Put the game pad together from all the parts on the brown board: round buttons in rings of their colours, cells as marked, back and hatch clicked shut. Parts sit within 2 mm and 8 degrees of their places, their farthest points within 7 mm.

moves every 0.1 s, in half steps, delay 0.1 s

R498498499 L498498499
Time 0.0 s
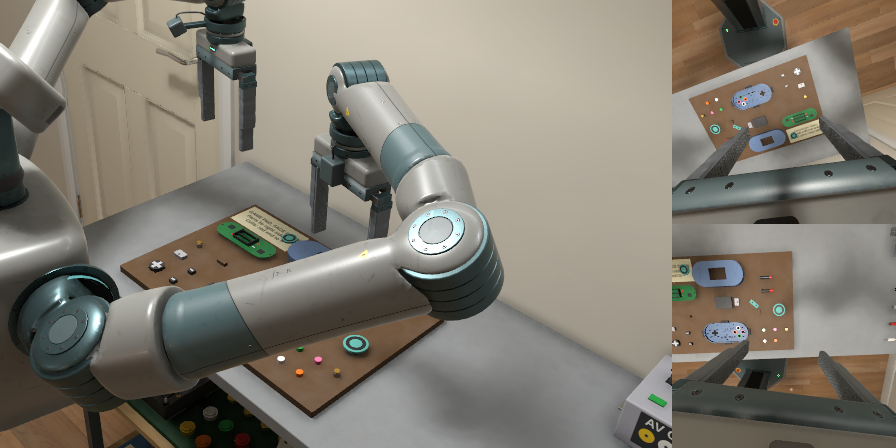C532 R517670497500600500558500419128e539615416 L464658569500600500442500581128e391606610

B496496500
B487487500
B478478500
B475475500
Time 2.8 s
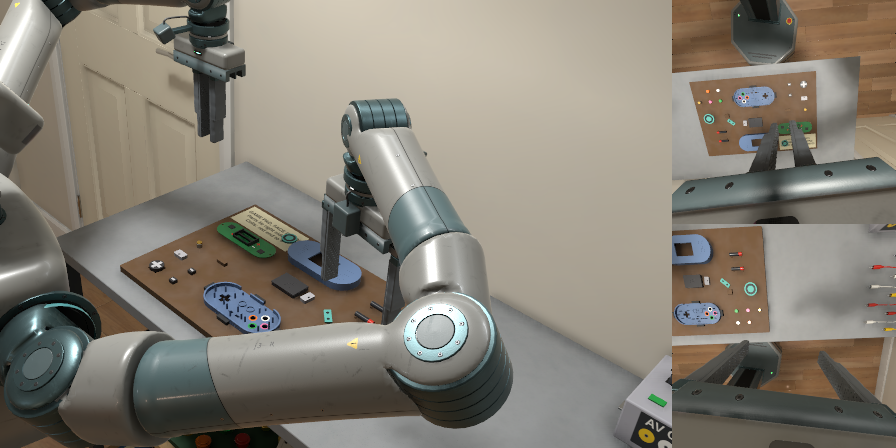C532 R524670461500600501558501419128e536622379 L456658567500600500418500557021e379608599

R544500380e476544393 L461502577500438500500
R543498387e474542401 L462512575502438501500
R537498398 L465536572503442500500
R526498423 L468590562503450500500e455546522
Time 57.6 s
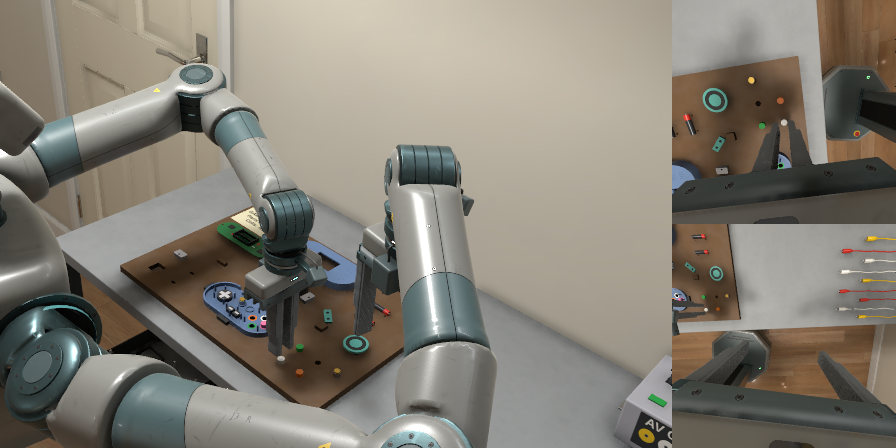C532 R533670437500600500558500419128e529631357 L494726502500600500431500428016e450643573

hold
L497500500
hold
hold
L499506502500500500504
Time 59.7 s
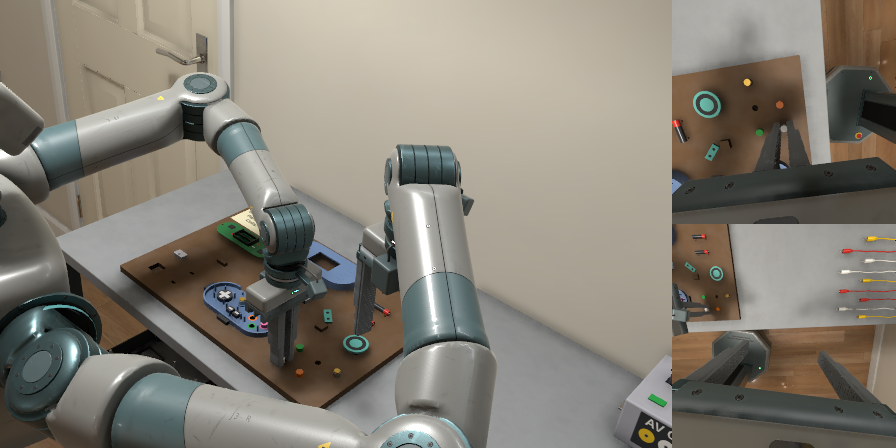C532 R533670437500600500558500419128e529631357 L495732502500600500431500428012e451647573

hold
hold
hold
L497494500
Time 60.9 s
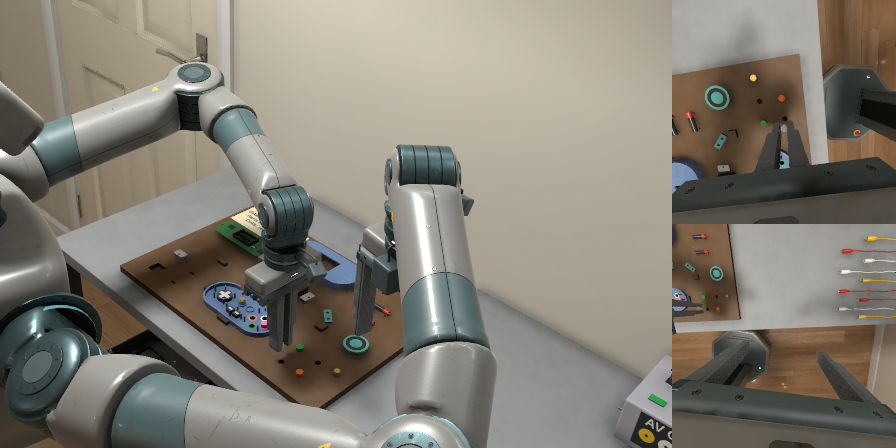C532 R533670437500600500558500419128e529631357 L494724505500600500431500428012e449643575

L459488613
L458496614
L463500602
L473502575
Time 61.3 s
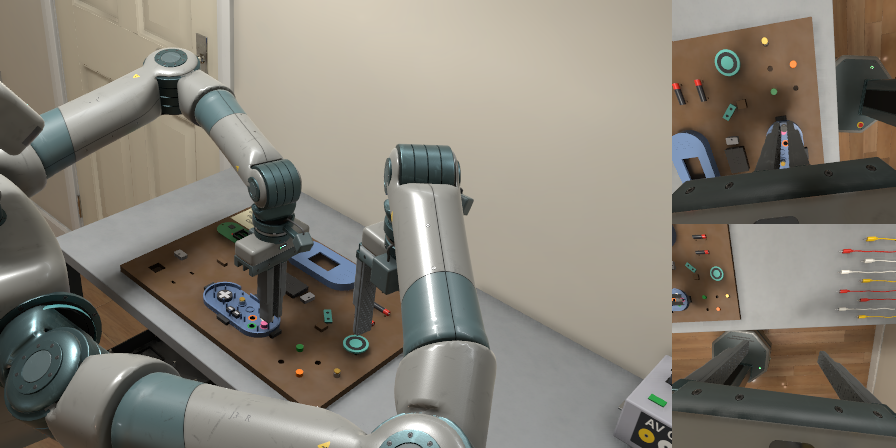C532 R533670437500600500558500419128e529631357 L487723524500600500431500428012e434642589

L482502545
L491504523
L494504510
L496504505
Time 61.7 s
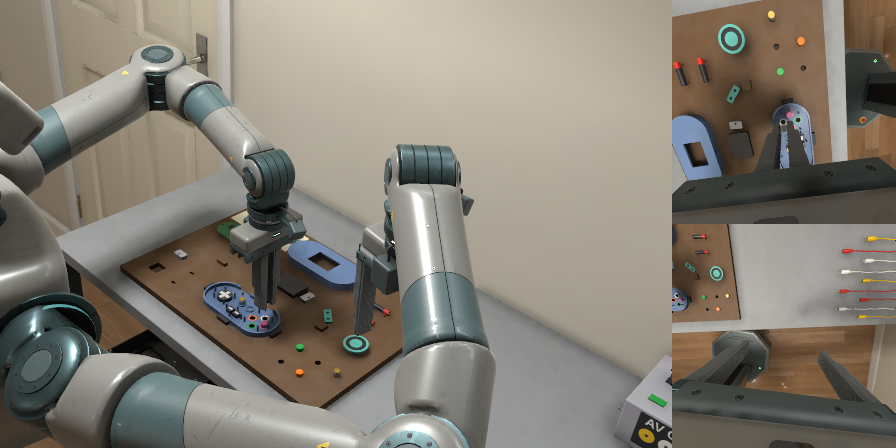C532 R533670437500600500558500419128e529631357 L485723530499600500431500428012e429643592

hold
hold
L497500500
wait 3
L498504499
L498510499
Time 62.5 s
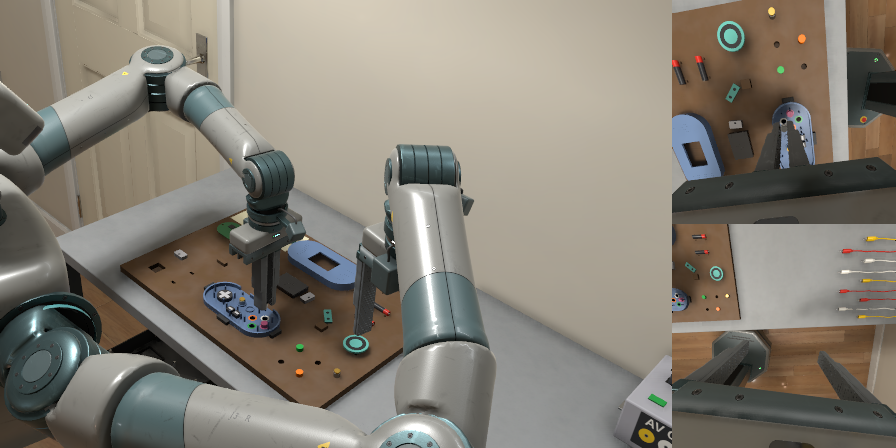C532 R533670437500600500558500419128e529631357 L485724530499600500431500428012e429643593

L498518499
L500520500
L500522500
L500520500500500497500
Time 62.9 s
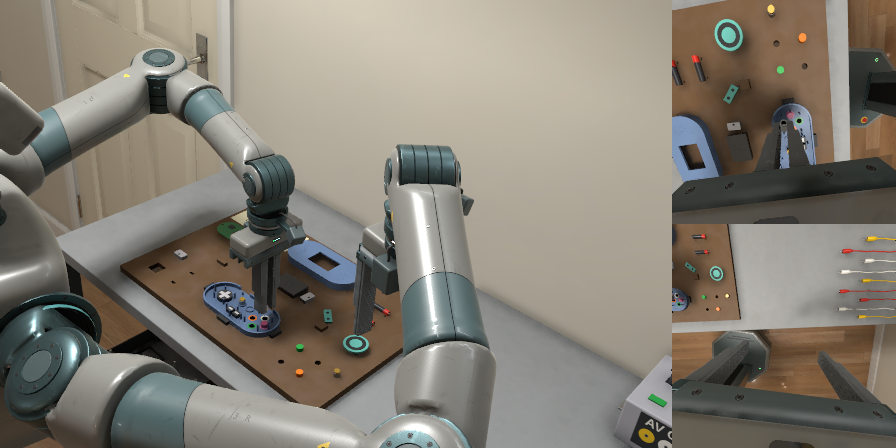C532 R533670437500600500558500419128e529631357 L485726530499600500431500428012e430644592

L497518500
L497512500
hold
L497502500500500500500
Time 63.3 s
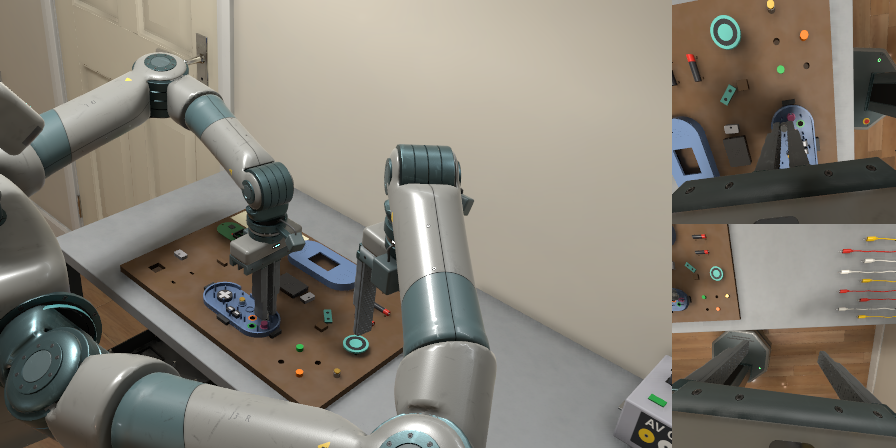C532 R533670437500600500558500419128e529631357 L486730530500600500431500428012e430647593

hold
hold
hold
L497498500500500500504
hold
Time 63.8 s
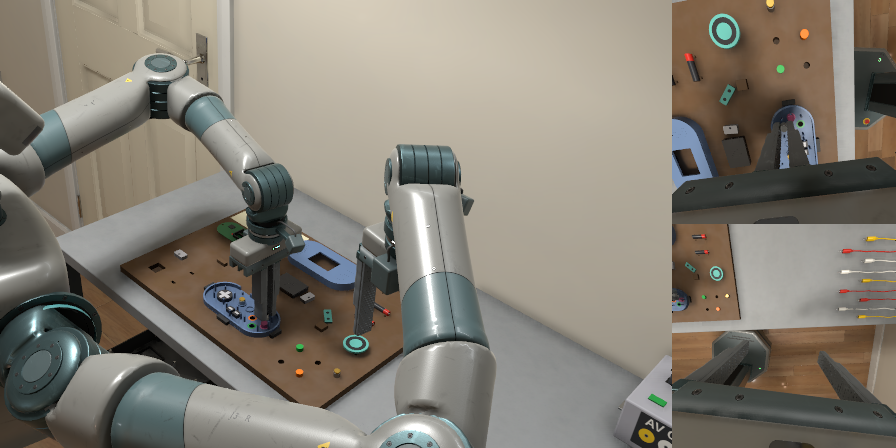C532 R533670437500600500558500419128e529631357 L486730530500600500431500428016e430647593

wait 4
L497492500
L497486500
L497480500
L498476499
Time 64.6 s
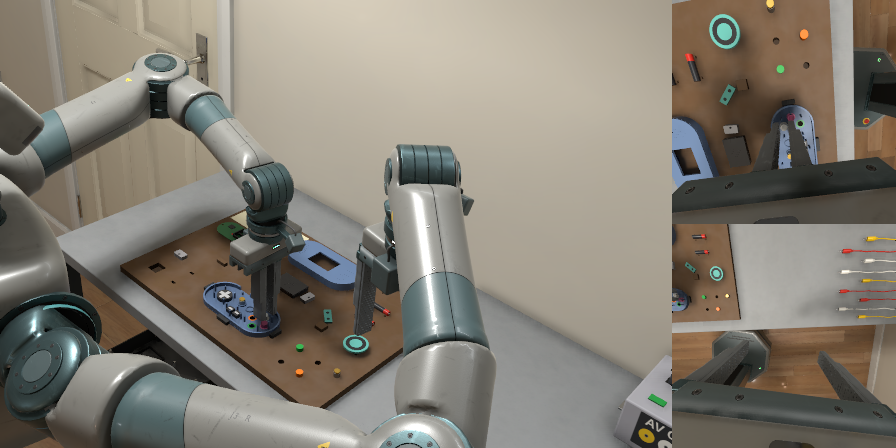C532 R533670437500600500558500419128e529631357 L486729530500600500431500428016e430646593

L501478496
L506482490
L521488476e531492476
L536492457e548492462
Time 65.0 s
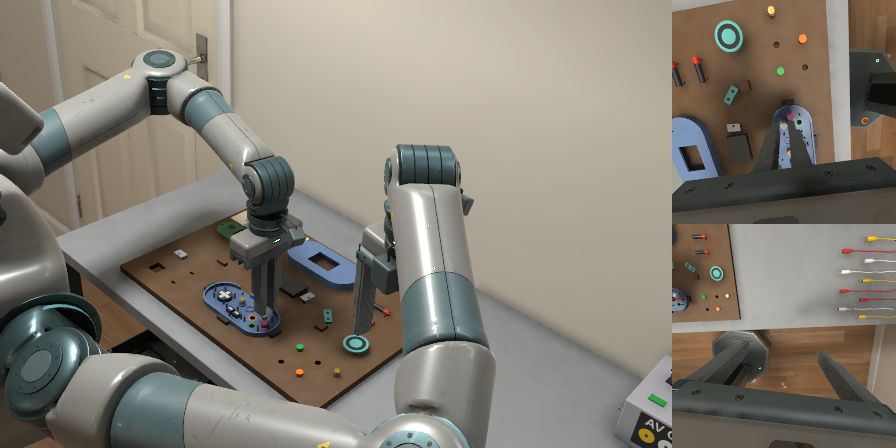C532 R533670437500600500558500419128e529631357 L486726529500600500431500428016e431644591

L554496436
L565498421
L566498419
L557500427
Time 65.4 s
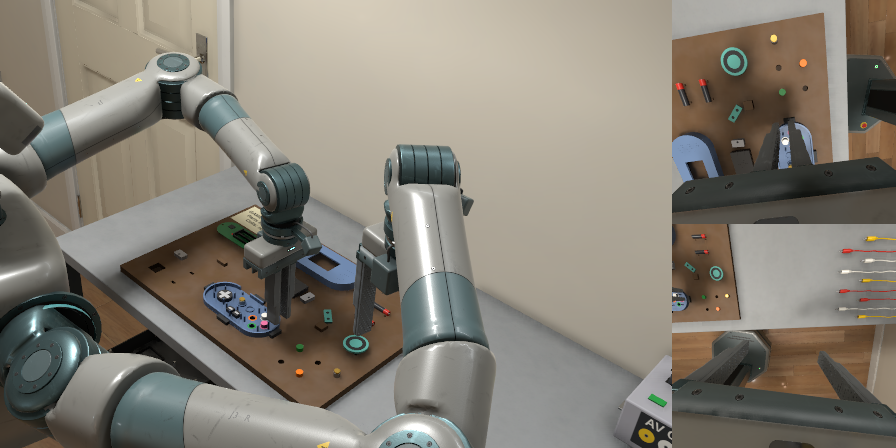C532 R533670437500600500558500419128e529631357 L494725521500600500431500428016e439644585

L541502448
L524502468
L510504485
L502504494
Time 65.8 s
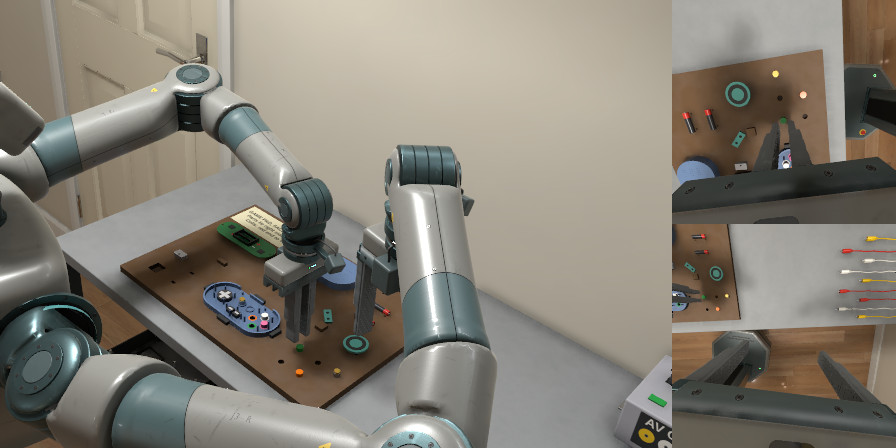C532 R533670437500600500558500419128e529631357 L502726511500600500431500428016e449645576

L498504499
hold
hold
L497500500
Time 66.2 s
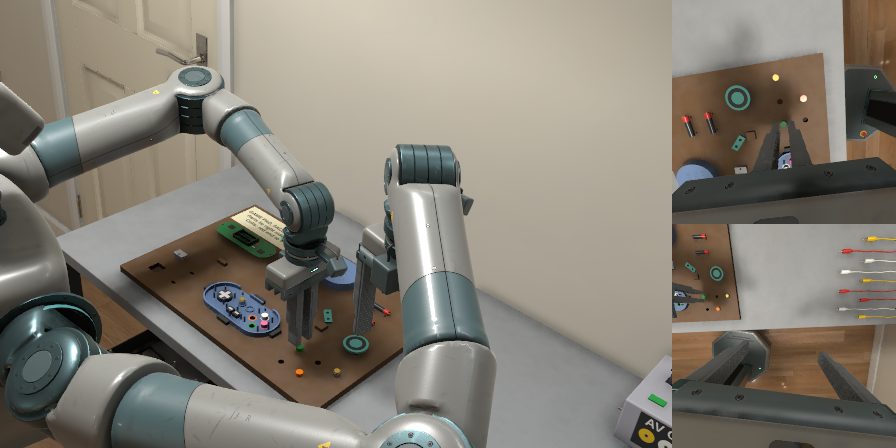C532 R533670437500600500558500419128e529631357 L502727510500600500431500428016e449645576

hold
hold
L499506502500500500504
L499514502
L500522500
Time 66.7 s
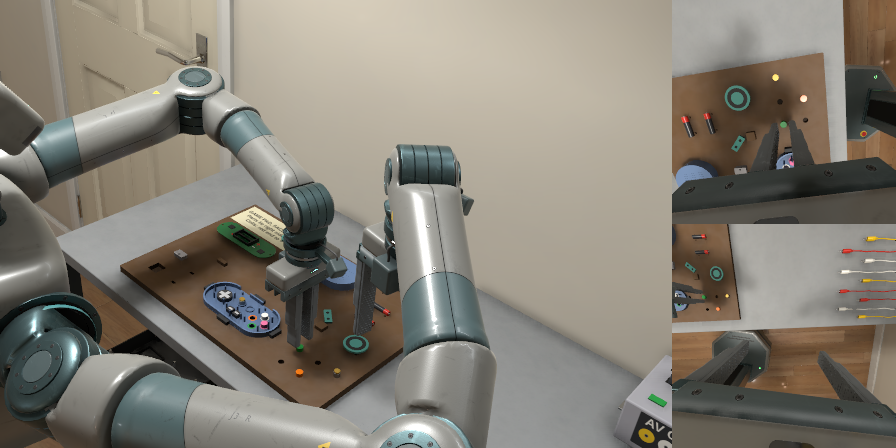C532 R533670437500600500558500419128e529631357 L502728511500600500431500428020e449646576

L498524499
L498520499
L497512500
hold
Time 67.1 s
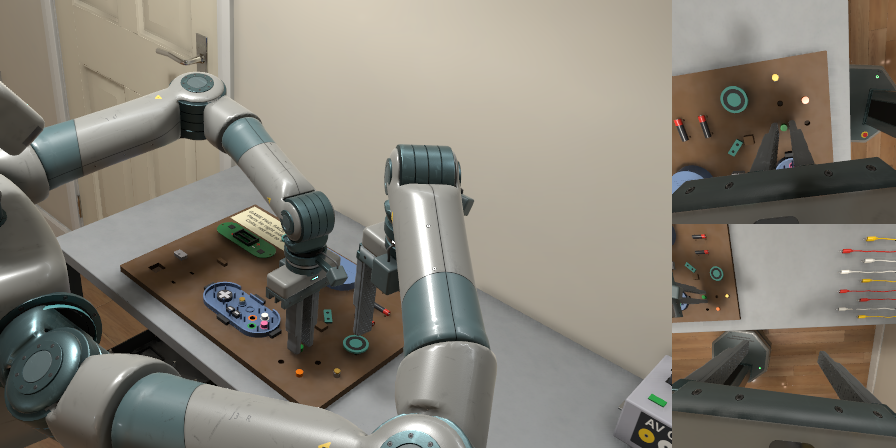C532 R533670437500600500558500419128e529631357 L502731510500600500431500428020e450648575

hold
hold
L497500500500500500497
hold
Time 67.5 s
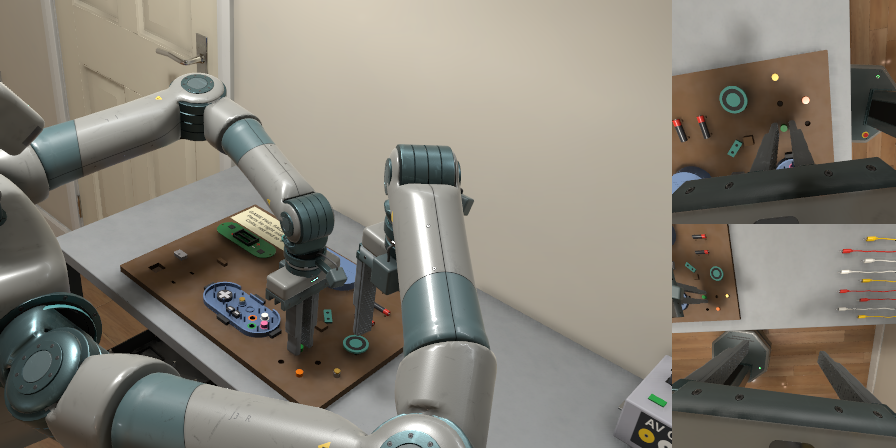C532 R533670437500600500558500419128e529631357 L502731511500600500431500428018e449648575

L497498500500500500497
hold
L497498500500500500497
hold
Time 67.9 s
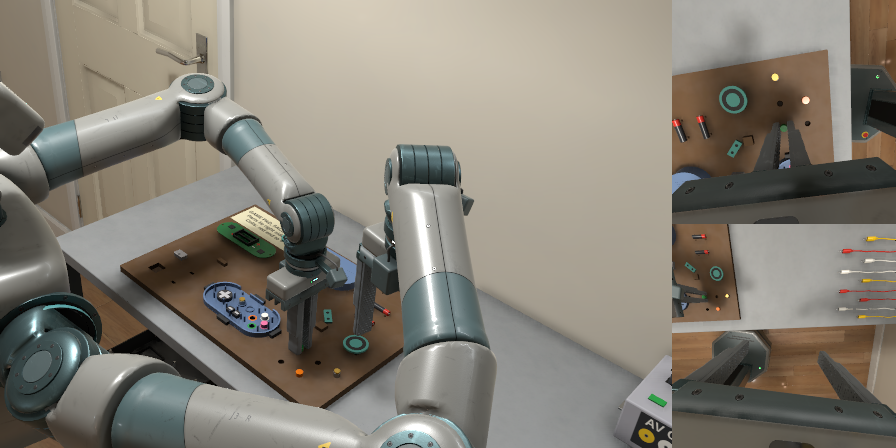C532 R533670437500600500558500419128e529631357 L502732510500600500431500428012e450648575

L497498500500500500497
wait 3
L499494502
L499488502
L499482502
L497476500
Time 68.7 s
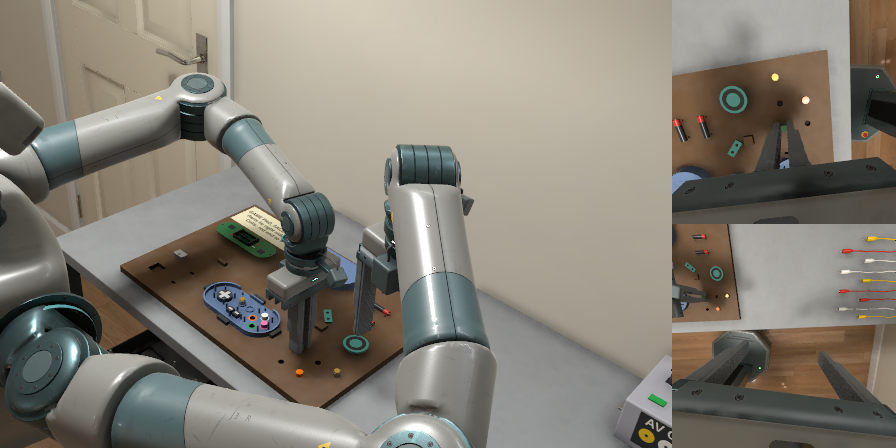C532 R533670437500600500558500419128e529631357 L502731511499600500431500428012e449648575

L493466502
L486458507
L467460517
L446470533e459476539
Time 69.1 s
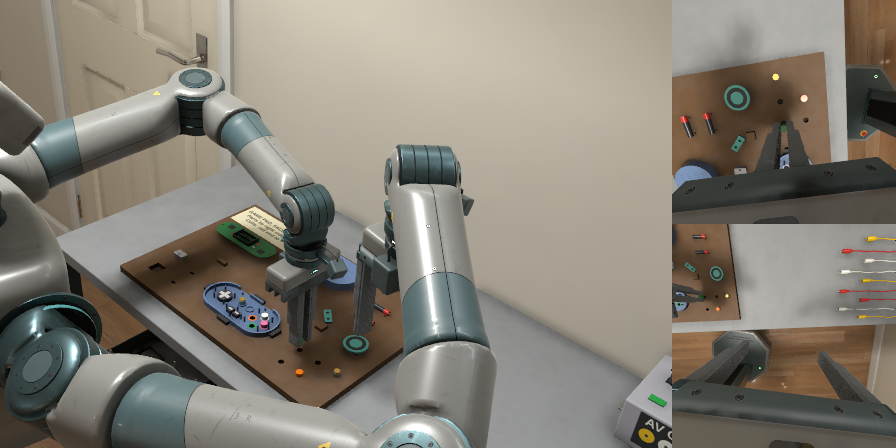C532 R533670437500600500558500419128e529631357 L501726511500600500431500428012e448644577

L423480547e439478556
L407488557
L405496556
L416498549
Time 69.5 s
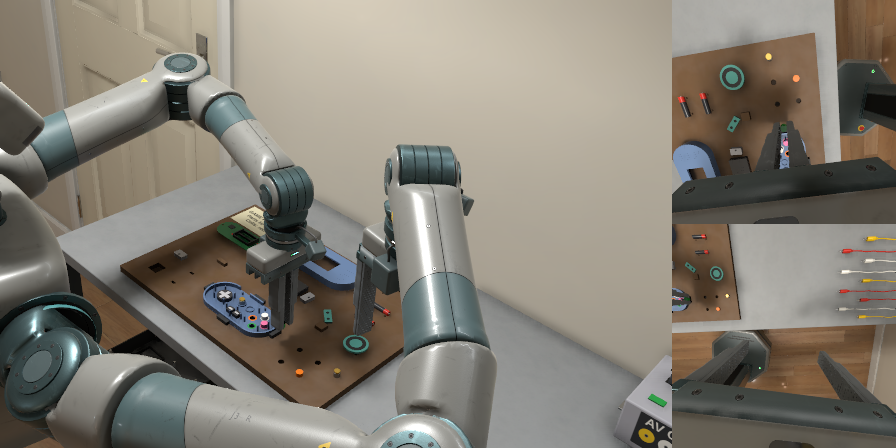C532 R533670437500600500558500419128e529631357 L490723518500600500431500428012e437641586

L438500536500500500500
L461502522
L478504510
L489506504
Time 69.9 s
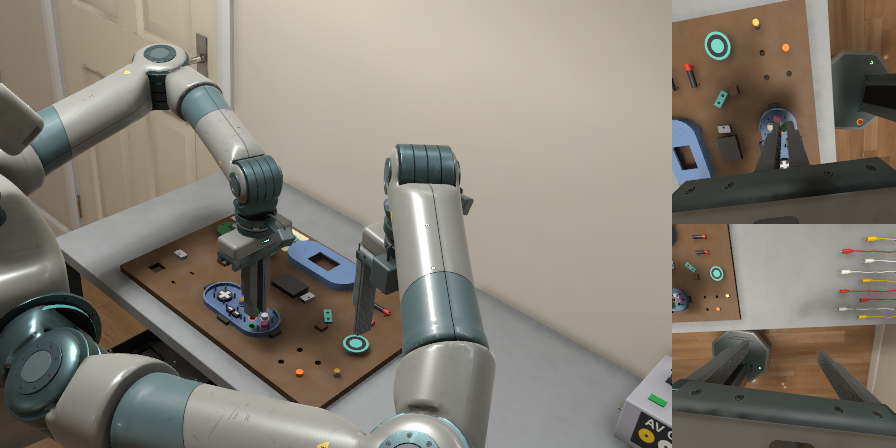C532 R533670437500600500558500419128e529631357 L481723524501600500431500428012e430641592

hold
L496504502
hold
L497500500
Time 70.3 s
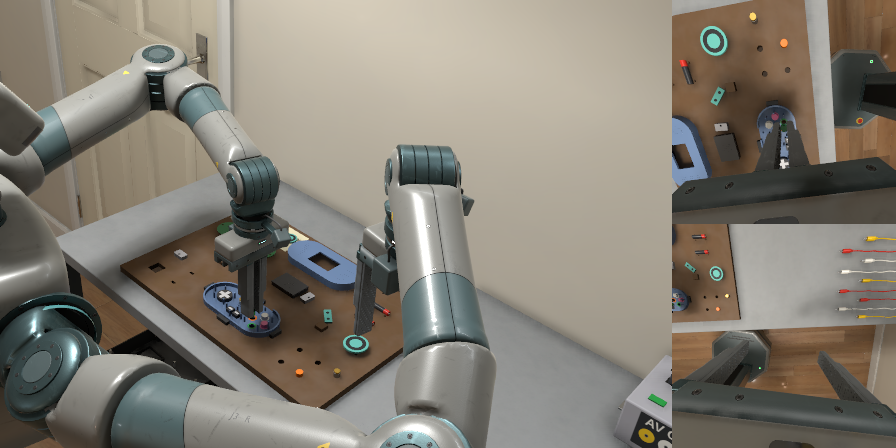C532 R533670437500600500558500419128e529631357 L480724524500600500431500428012e430642592

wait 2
L497504500
L497510500
L497518500
L499520502
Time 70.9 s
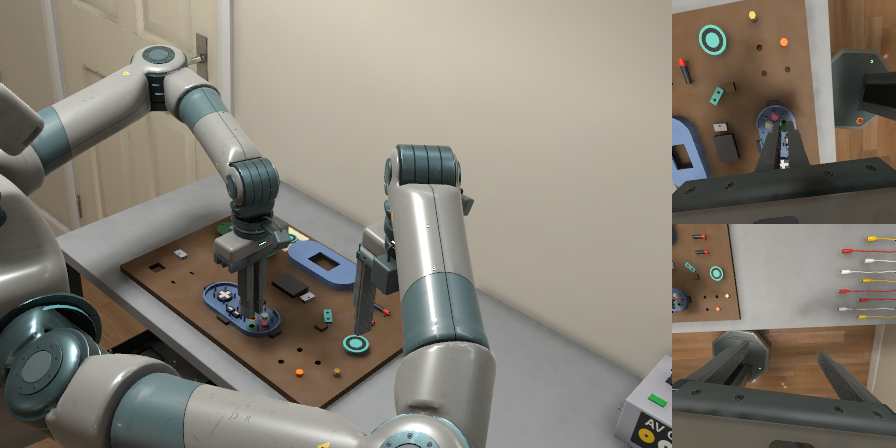C532 R533670437500600500558500419128e529631357 L480725524500600500431500428012e430643592

L499522502
L497520500
L497516500
L497512500
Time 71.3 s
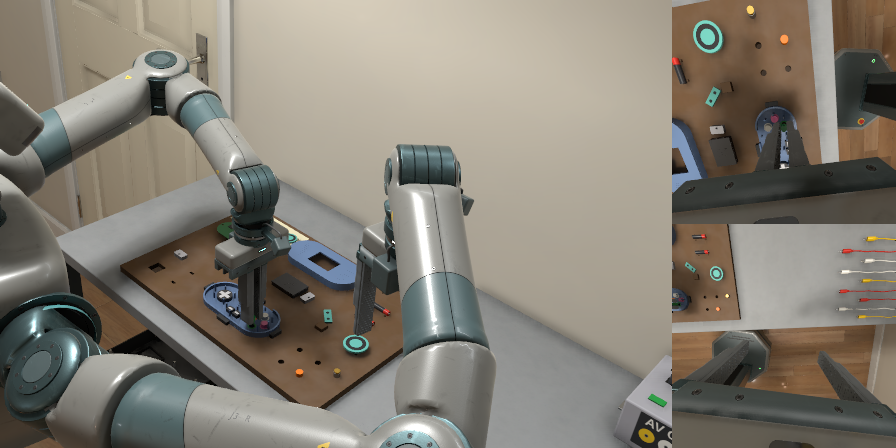C532 R533670437500600500558500419128e529631357 L480728524500600500431500428012e431645592

hold
hold
hold
hold
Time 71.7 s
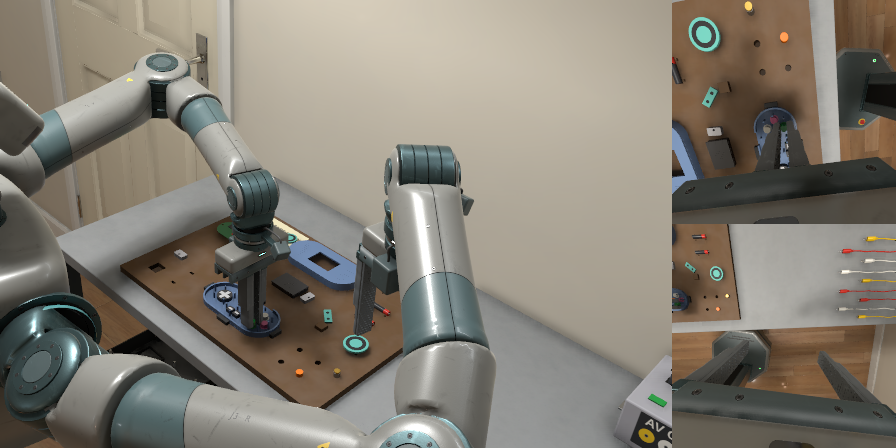C532 R533670437500600500558500419128e529631357 L480730524500600500431500428012e431646592

L497498500500500500504
hold
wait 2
L497494500
L497488500
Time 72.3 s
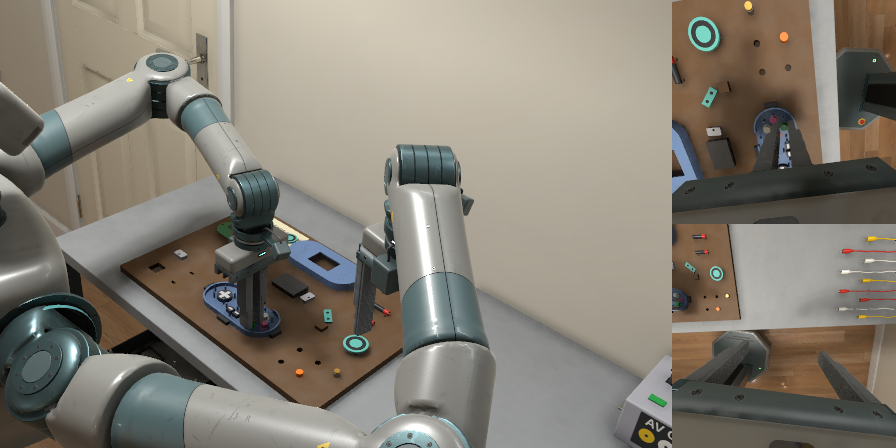C532 R533670437500600500558500419128e529631357 L480730524500600500431500428016e431646592

L497480500
L498476499
L502478494500504500500
L510482485500510500500
